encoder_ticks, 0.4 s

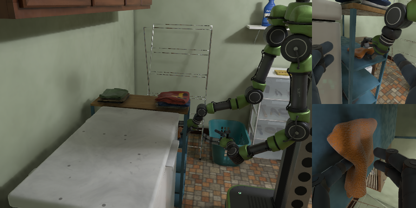R joints -1 4 69 -1 -53 2, 622 -216 651, 87 -1 -50, 50 -1 87, 31, tips 0 -25 146, 12 23 147, -12 23 147. L joints -17 -17 71 112 -68 -44, 394 -24 749, 80 -59 8, -60 -80 0, 99, tips 0 59 146, 12 -57 147, -12 -58 147. Torso joints 588. Base. Camera 441 1462 1496, 19 -91 -36, -98 -20 2
2037,2098,2830,2041,1446,2069,31,0,-25,146,12,23,147,-12,23,147,1851,1857,2860,3323,1277,1550,99,0,59,146,12,-57,147,-12,-58,147,588,0,0,2048

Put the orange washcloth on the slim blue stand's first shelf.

2034,2061,2881,2039,1410,2073,30,0,-24,146,12,24,147,-12,23,147,1850,1856,2860,3323,1277,1550,100,0,59,146,12,-58,147,-12,-58,147,588,0,0,2048
